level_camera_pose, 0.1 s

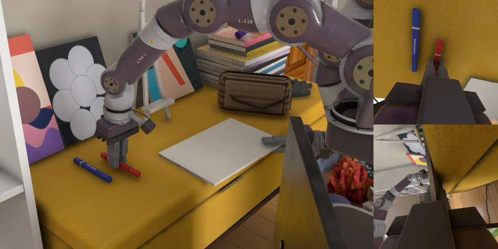R 232 606 1069, -100 0 -10, 0 100 1, 12. L -163 586 947, -7 100 6, 66 0 75, 13. Camera 612, 1 46 89, 100 -2 0
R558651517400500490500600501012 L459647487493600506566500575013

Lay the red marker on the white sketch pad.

R558649517400500490500600501000 L460636486493600506566500575000
